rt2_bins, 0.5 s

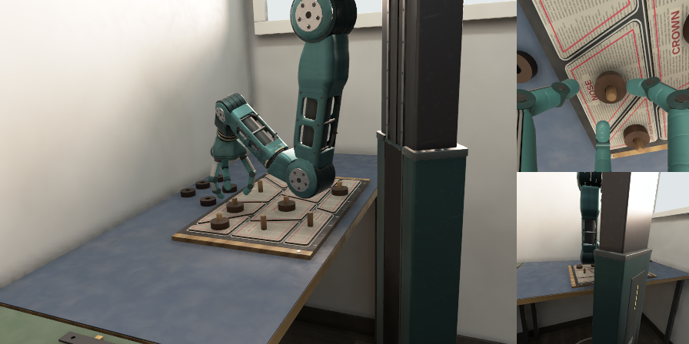R 292 -256 894, 0 -1 -100, -23 97 -1, 62, tips 0 -39 152, 34 20 152, -34 20 152. Base. Camera 287 990 1287, -6 -96 -27, -100 8 -6

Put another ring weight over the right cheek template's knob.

0 173 62 144 127 126 118 146 128 128 128 128 128 128 128 128 128 128 128 128
